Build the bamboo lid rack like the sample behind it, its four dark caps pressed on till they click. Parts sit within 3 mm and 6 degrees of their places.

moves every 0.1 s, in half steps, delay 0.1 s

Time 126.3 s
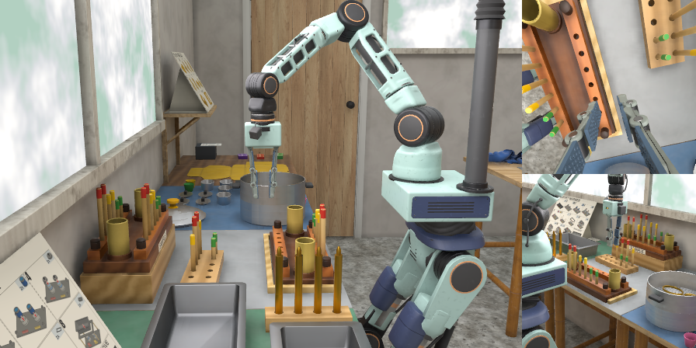C512 R502585598500600500400500497029e564474644

R404478457
R402478457
R404478457
R404484457500500502500
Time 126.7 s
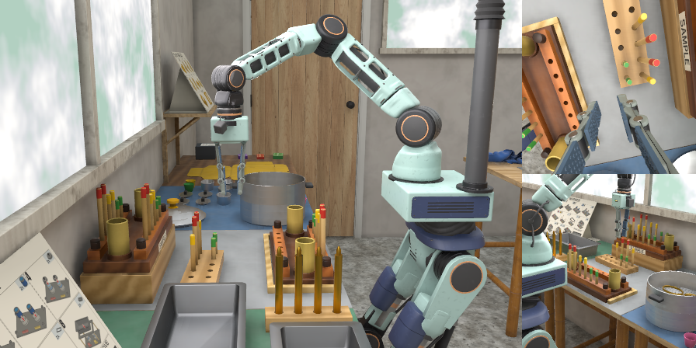C512 R481581589501600500400501497029e549485638

R417512464
R432536470
R460530483
R487510496
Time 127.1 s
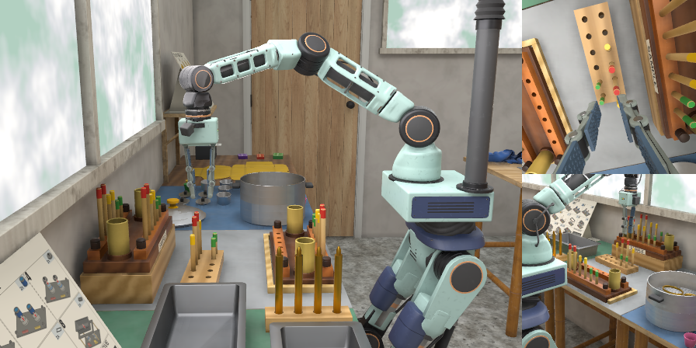C512 R463583581501600500400501497029e536498626

hold
hold
R498520500
R498542498
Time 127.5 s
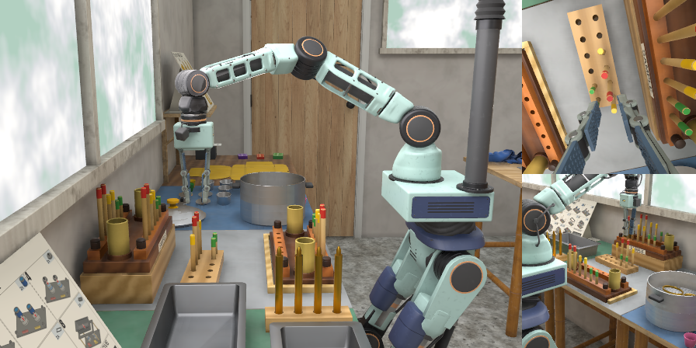C512 R461584581500600500400500497029e535499625

R498552498e487524506
R498548498
R500528500
hold
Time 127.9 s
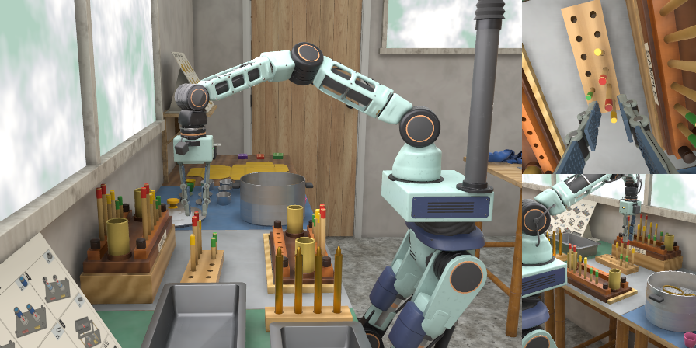C512 R461594580500600500400500497029e533503626

hold
R500498502500500500471
hold
R500500500
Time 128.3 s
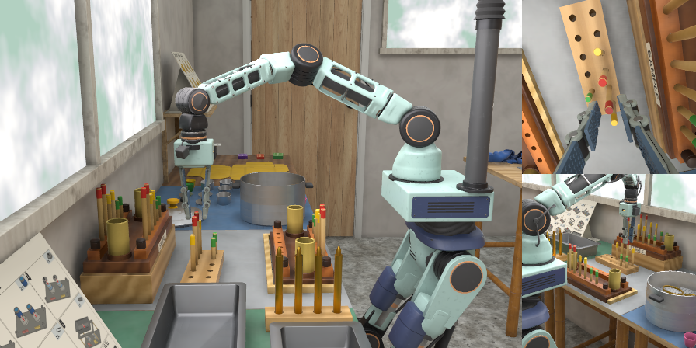C512 R461595580500600500400500497029e533504626

hold
hold
hold
hold
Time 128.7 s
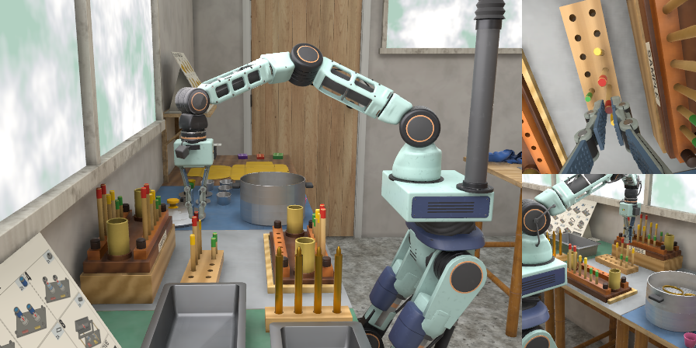C512 R461595580500600500400500497011e533504626

hold
R500474500
R500444500
R500416500
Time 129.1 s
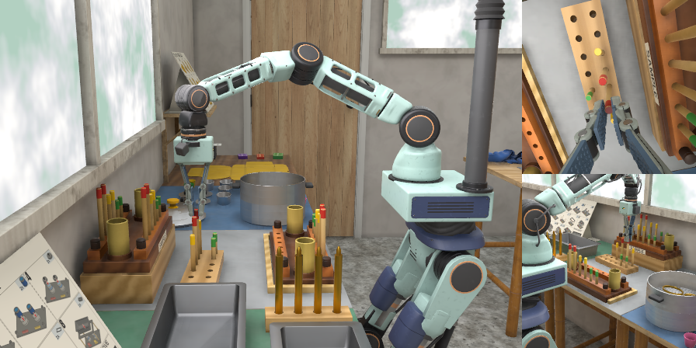C512 R461591580500600500400500497010e533503626

R502406498
R523410494
R546426490
R574458484e543448521
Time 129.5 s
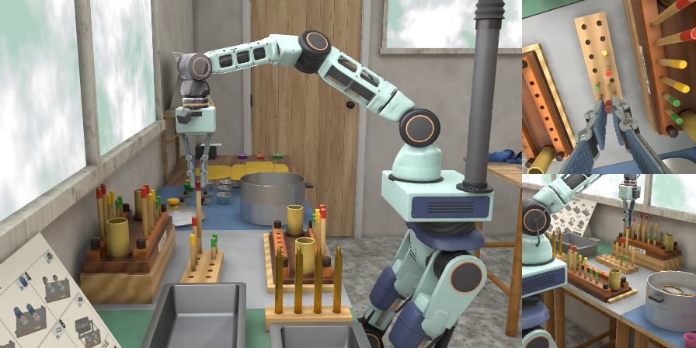C512 R464572579500600500400500497010e538495625

R591490479
R597506478
R599508476
R599510478
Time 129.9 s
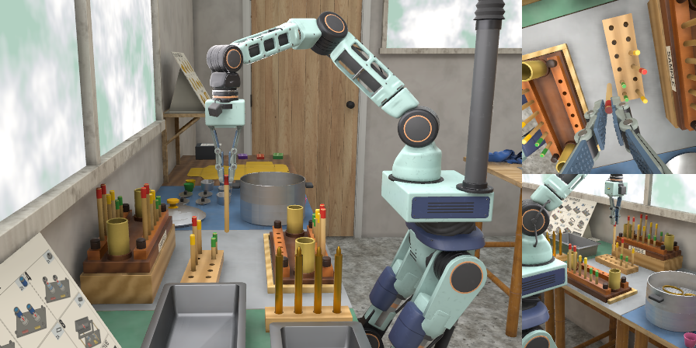C512 R484569575499600500400499497010e549482629

R599512478e548460506
R599510478e546464502
R595514478e543468495
R580536481
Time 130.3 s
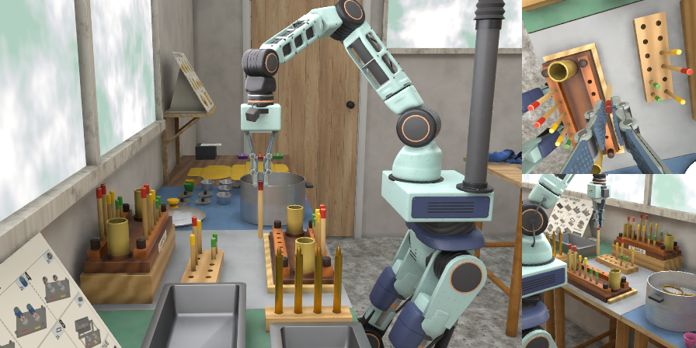C512 R508572569499600500400499497010e563471630

R561556486500500498500
R532542493
R509514497
R500500500
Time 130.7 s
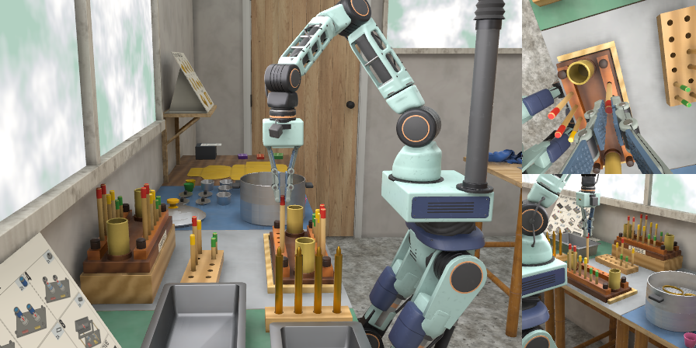C512 R516580567500600500400500497010e564470629

hold
R498502500
R498510500
R500518500
R500528500
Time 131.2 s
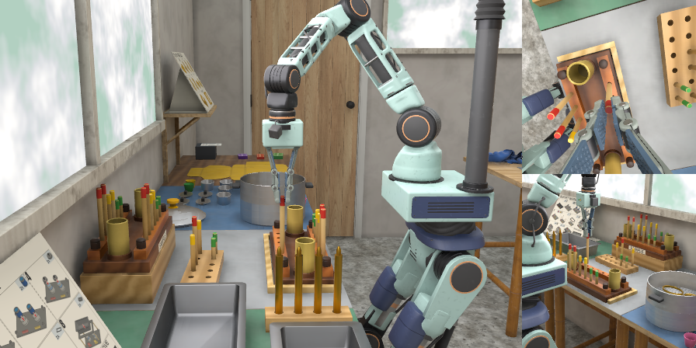C512 R516581567500600500400500497010e564470629

R500534502
R500536500
R502538500
R502530500
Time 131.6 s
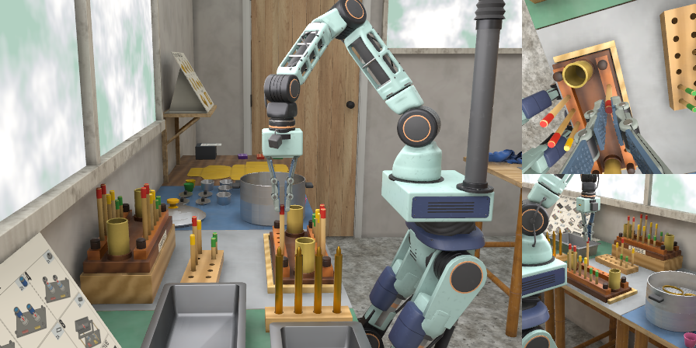C512 R516587567500600500400500497010e561472628

R500516502
hold
hold
R500510502500500498515
